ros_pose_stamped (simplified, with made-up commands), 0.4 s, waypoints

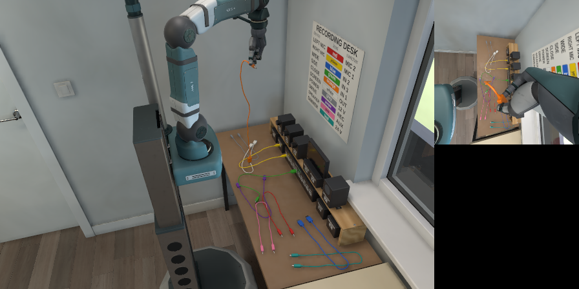R 343 175 690, -41 -44 -80, 55 58 -60, 8, tips 12 30 125, 16 59 126, 7 45 63. Base. Camera 13 -998 1219, 10 79 -60, 98 -20 -9
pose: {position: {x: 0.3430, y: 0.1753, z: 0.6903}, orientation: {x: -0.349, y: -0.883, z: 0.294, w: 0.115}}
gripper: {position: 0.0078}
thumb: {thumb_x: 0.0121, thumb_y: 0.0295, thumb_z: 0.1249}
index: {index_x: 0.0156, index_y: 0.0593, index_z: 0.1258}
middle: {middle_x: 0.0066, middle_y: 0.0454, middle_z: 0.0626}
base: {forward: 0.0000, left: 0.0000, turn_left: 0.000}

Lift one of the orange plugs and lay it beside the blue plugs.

gripper: {position: 0.0000}
thumb: {thumb_x: 0.0127, thumb_y: 0.0406, thumb_z: 0.1222}
index: {index_x: 0.0168, index_y: 0.0492, index_z: 0.1229}
middle: {middle_x: 0.0065, middle_y: 0.0451, middle_z: 0.0627}
base: {forward: 0.0002, left: 0.0000, turn_left: 0.000}
